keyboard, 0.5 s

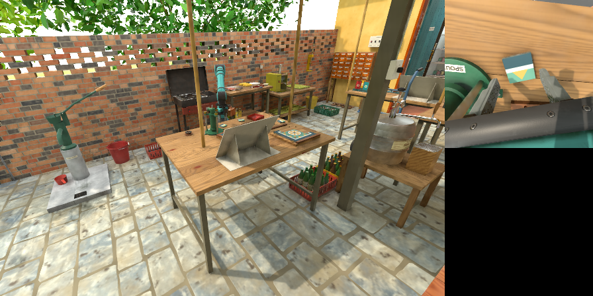R -28 633 1833, -1 100 0, 66 1 75, 68. Base. Camera 697, -2 45 89, 100 5 0

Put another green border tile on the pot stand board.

> f43 w1
